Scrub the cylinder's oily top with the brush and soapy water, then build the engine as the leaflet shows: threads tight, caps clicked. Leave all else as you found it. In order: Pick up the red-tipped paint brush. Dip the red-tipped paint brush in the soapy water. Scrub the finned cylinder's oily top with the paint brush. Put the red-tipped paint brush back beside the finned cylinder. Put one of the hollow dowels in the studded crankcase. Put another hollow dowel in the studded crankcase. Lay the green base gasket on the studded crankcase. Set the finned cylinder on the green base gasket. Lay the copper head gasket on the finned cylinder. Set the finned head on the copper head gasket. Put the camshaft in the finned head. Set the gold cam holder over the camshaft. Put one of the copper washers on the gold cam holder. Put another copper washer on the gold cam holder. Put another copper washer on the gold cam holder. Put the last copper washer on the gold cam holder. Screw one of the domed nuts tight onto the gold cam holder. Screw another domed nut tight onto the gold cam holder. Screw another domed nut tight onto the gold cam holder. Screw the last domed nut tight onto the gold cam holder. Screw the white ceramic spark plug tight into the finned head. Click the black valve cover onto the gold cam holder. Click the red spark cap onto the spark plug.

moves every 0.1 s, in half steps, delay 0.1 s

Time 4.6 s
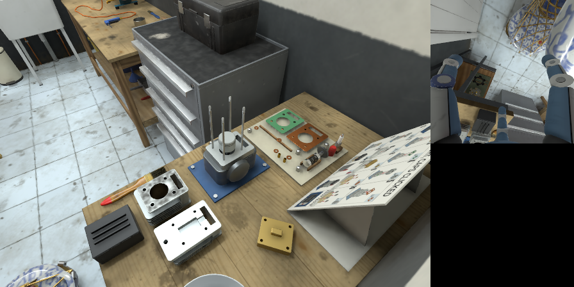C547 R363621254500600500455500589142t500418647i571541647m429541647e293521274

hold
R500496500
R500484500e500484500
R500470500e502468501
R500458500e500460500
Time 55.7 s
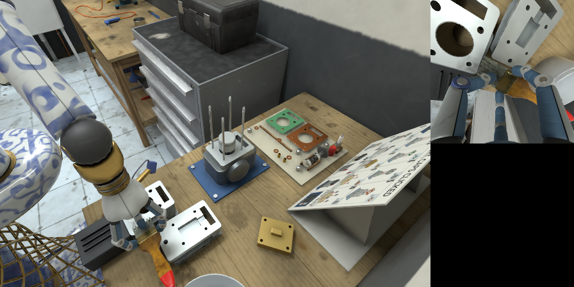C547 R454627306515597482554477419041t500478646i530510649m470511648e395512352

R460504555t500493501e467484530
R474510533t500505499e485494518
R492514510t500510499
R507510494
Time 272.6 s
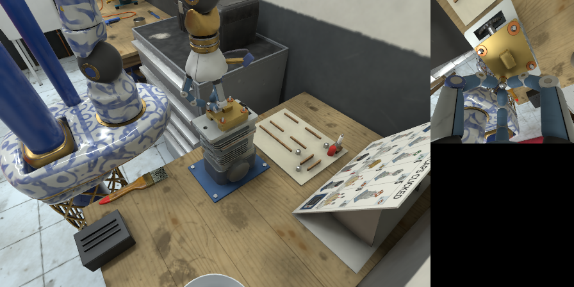C547 R492590367500600500464500407019t500482632i515509632m485509632e425492396

R500500500502388501500
R500498500502388501500
R501498498501388498500
R501500498501386498500
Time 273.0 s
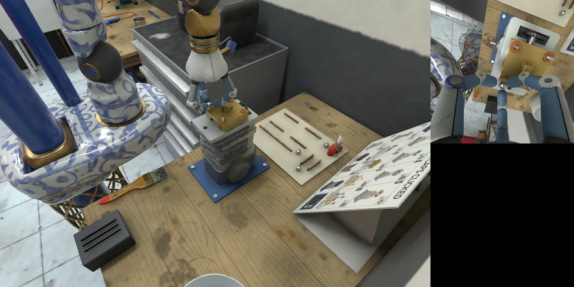C547 R492590367499600501546501411020t500482633i516509632m484509632e426492396

R500500500500386500500
R500500500500388500500
R500500500500388500500
R500500500500388500500
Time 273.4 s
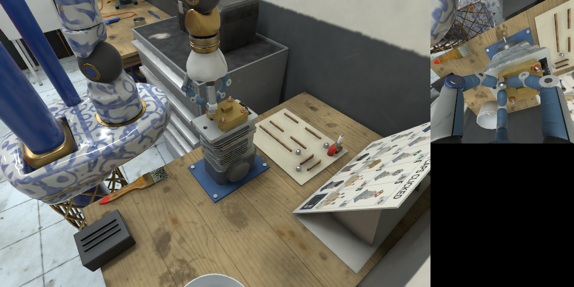C547 R492590367500600500597500478020t500482633i516509632m484509632e425492396

R502500501501388498500
R502500501501388498500
R500500500500388500500
R500500500500388500500
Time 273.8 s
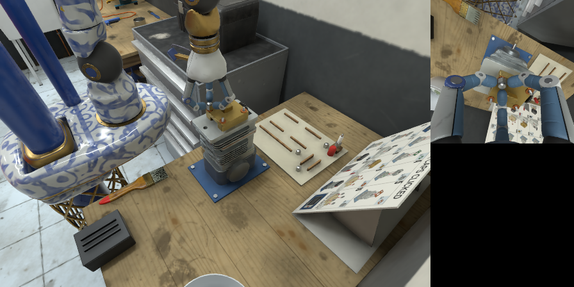C547 R492590367500600500581500559020t500482633i516509632m484509632e425492396

R500500500500388500500
R500498500500388500500
R500498500500388500500
R500500500501396498500
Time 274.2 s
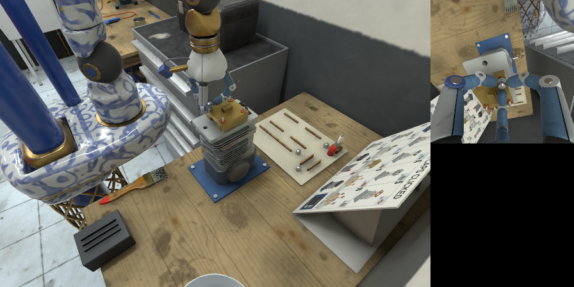C547 R492590367500600500509500600020t500482633i516509632m484509632e426492396

R500500500501434498500
hold
hold
R500500500500500500500
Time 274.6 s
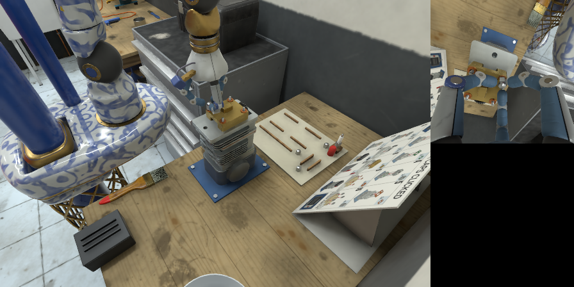C547 R492590367500600500459500591020t500482633i516509632m484509632e425492396

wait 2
R500500500500502500500t500503500i498499500m502499500
R500500500500504500500t500505500i496498500m504498500
R500500500500508500500t500505500
R500500500500520500500t500504500i496498500m504498500
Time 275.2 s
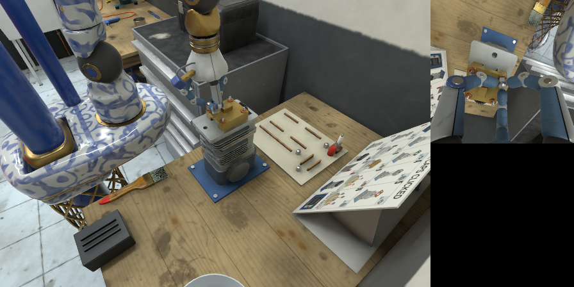C547 R492590367500600500460500592016t500484633i514508632m486508632e425492396

R500500500499556502500t500502500i496498500m504498500
R500500500499594502500t500499500i499499500m504498500
R500500500500610500500t500501498i498499498m502498498
R500500500500612500500t500504497i496498496m504497496
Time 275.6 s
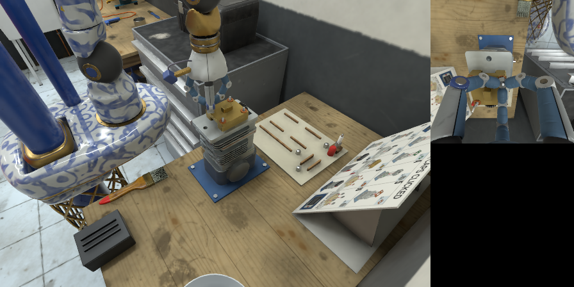C547 R492590367500600500501500600011t500486633i512507633m489507633e426492396

R500502500499612502500t500504498i496498497
R500502500499614502500i496498497
R500500500500614500500t500504498i495497497m506496496
R500500500500612500500i495496497
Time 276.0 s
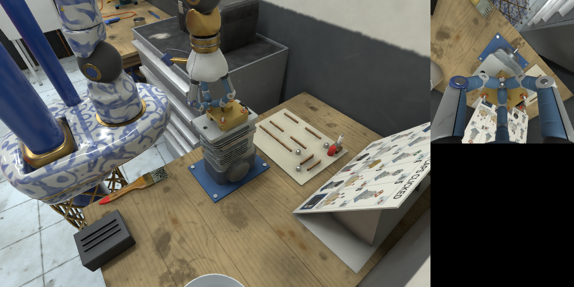C547 R492590367499600500576500565010t500487632i511507632m489507633e426492396

R500500500500612500500t500505497i494496496m507496495
R500500500500612500500i494495495m508495494
R498500499500614500500
R498500499499614502500t500506496i493494494m509495493
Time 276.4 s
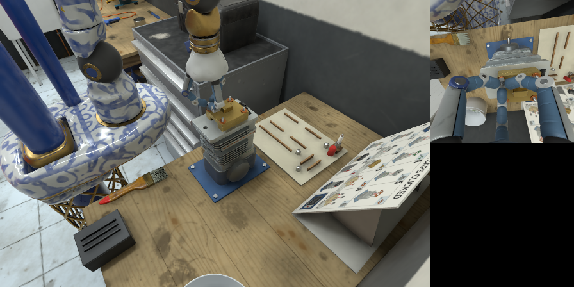C547 R492590367500600500599500485010t500487632i511507632m489506633e426492396

R499502502499614502500
R499502502500612500500
R499502502500612500500
R499502502500614500500
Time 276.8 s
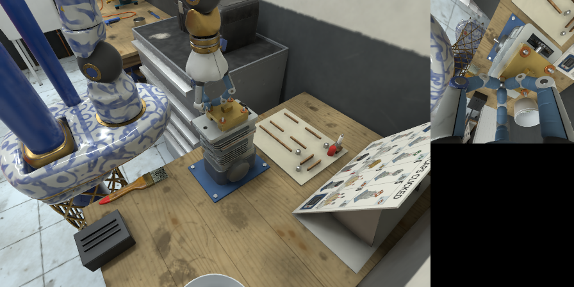C547 R492590367500600500543501410009t500487632i511507632m489506632e426492396

R499500502500614500500
R499500502500612500500
R499502502499612502500
R499502502499614502500
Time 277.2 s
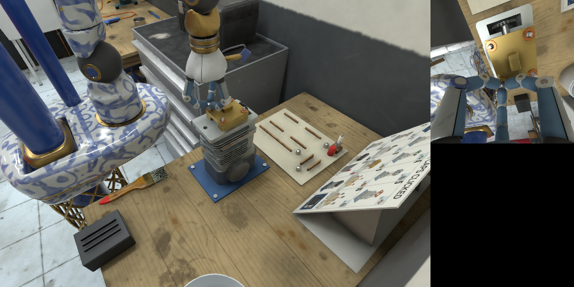C547 R492590367500600501470501405009t500487632i511507632m489506632e425492396

R499502502500614500500
R499500502500612500500
R499500502499612502500
R501502503499606502500
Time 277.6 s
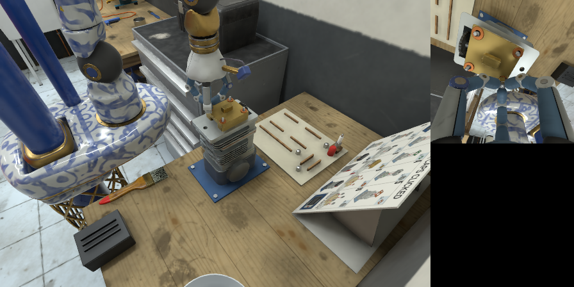C547 R492590367500600501408501461009t500487632i511507632m489506632e425492396

R501502503500566500500
R499500502500522500500
hold
hold
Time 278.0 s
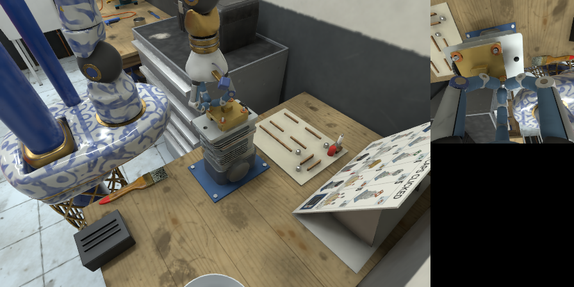C547 R492590367500600500401500511009t500487632i511507632m489506632e425492396

Rt500504498i495495496m507497495
R501500503500496500500t500501500i498498499m503499499
R501500503500488500500t500499500i501500500m499500500
R500502500500474500500t500498500i501501500m498501500
R500502500500440500500t500497500i502501500
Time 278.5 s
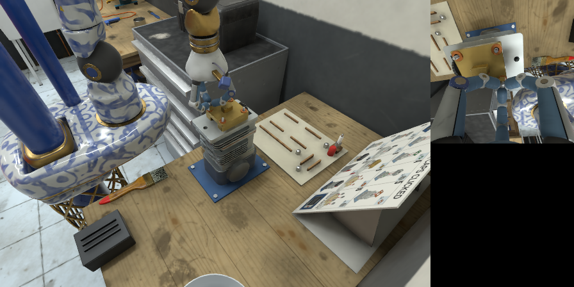C547 R492590367500600500400500507010t500487632i511507632m489506632e425492396

R500500500500408500500t500497500i502502500m497502500
R500500500500396500500t500497500i503502500m497502500
R500500500501394498500
R500500500501392498500i502500500m498502500
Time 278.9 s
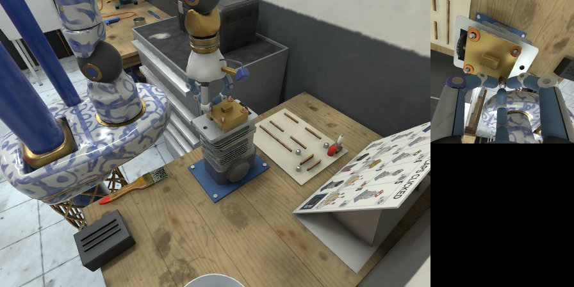C547 R492590367500600500419500441017t500483632i514509632m486508632e425492396

R500498500500392500500t500499500
R500498500500392500500t500499501i501500501
R500500500500392500500
R498500499500394500500
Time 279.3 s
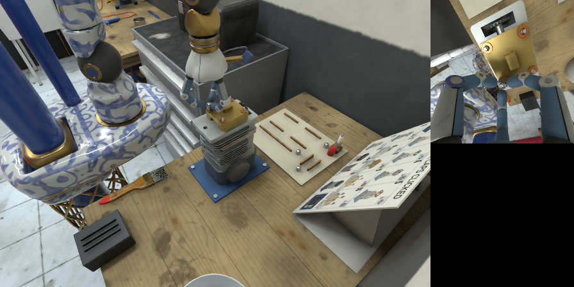C547 R492590367500600500478500402020t500482632i515509632m485509632e425492396

R500500500502394501500
R501500498503392499500
R501500498501392498500
R498500499500394500500
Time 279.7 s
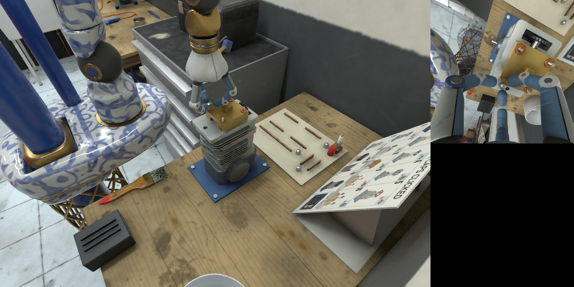C547 R492590367500600501557501418021t500482633i516509633m484509632e426492396

R500500500500394500500
R502500501501392498500m500500501
R500500500501392498500
R500500500500392500500
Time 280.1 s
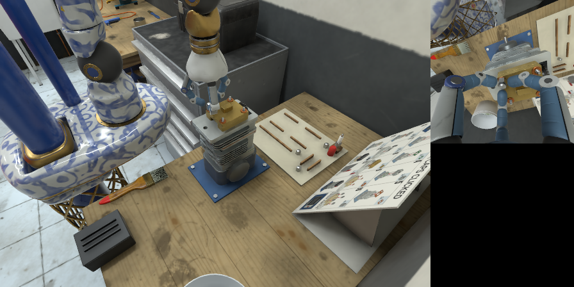C547 R492590367500600501599500485021t500482633i516509633m484509632e426492396

R502500501500392500500
R502500501500394500500
R500498500500400500500
R500498500500438500500
